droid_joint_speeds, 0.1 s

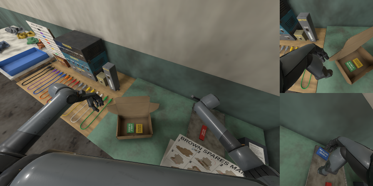R joints 7 40 -25 89 5 -64 70, 560 -399 913, -2 0 -100, 78 -63 -2, 69, tips 17 4 124, 27 89 125, 6 89 125, -16 90 121. L joints -20 53 3 130 62 -71 38, 401 296 1040, -29 -44 -85, -94 -4 34, 38, tips 17 -20 123, 26 -74 125, 6 -74 124, -15 -74 121. Torso joints 843. Base. Camera 124 9 1589, 60 7 -80, 12 -99 0

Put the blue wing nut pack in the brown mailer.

[0.62, -0.12, -0.09, -1.45, 0.30, 0.85, -0.35, 0.28, 0.000, 0.000, 0.000, 0.000, 0.000, 0.000, 0.000, 0.000, 0.000, 0.000, 0.000, 0.000, 0.00, 0.00, -0.01, 0.00, -0.01, 0.00, 0.00, 0.60, 0.000, 0.000, 0.000, 0.000, 0.000, 0.000, 0.000, 0.000, 0.000, 0.000, 0.000, 0.000, 0.002, 0.000, 0.000, 0.00]
